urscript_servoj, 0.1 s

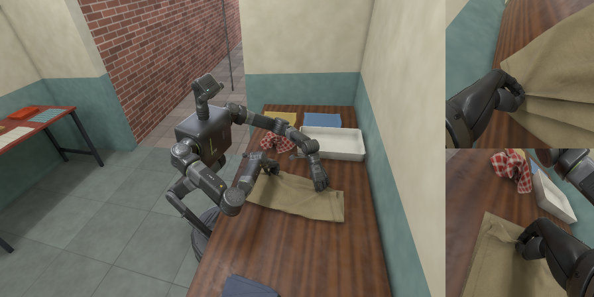R joints 75 14 -92 113 55 -56 20, 319 127 26, 5 1 -100, 13 99 2, 0, tips 14 46 122, 16 58 125, 3 54 124, -12 51 122, -28 53 109. L joints 61 35 -58 86 65 -59 -17, 583 126 27, 14 5 -99, -57 82 -3, 0, tips 15 -45 121, 20 -56 124, 4 -56 124, -12 -52 121, -28 -55 109. Torso joints 252. Base. Camera 761 -824 986, -50 64 -58, 83 54 -13
servoj([1.3035, 0.2467, -1.6023, 1.9692, 0.9588, -0.9717, 0.3505]) # right
rq_move(255) # right
set_thumb([0.014, 0.046, 0.122]) # right
set_index([0.016, 0.058, 0.125]) # right
set_middle([0.003, 0.054, 0.124]) # right
set_ring([-0.012, 0.051, 0.122]) # right
set_little([-0.028, 0.053, 0.109]) # right
servoj([1.0619, 0.6035, -1.0064, 1.5006, 1.1270, -1.0288, -0.2997]) # left
rq_move(255) # left
set_thumb([0.015, -0.045, 0.121]) # left
set_index([0.020, -0.056, 0.124]) # left
set_middle([0.004, -0.056, 0.124]) # left
set_ring([-0.012, -0.052, 0.121]) # left
set_little([-0.028, -0.055, 0.109]) # left
set_torso([0.252])
set_base([0.000, 0.000, 0.0000])

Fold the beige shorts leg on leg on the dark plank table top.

servoj([1.3317, 0.2204, -1.5774, 1.9735, 0.9862, -1.0031, 0.3662]) # right
set_thumb([0.019, 0.072, 0.107]) # right
set_index([0.020, 0.039, 0.117]) # right
set_middle([0.004, 0.047, 0.121]) # right
set_ring([-0.012, 0.052, 0.122]) # right
servoj([1.0832, 0.6250, -0.9912, 1.5188, 1.1531, -1.0590, -0.3036]) # left
set_thumb([0.019, -0.069, 0.108]) # left
set_index([0.020, -0.040, 0.117]) # left
set_middle([0.005, -0.048, 0.121]) # left
set_little([-0.028, -0.056, 0.109]) # left
set_base([0.000, 0.000, 0.0002])
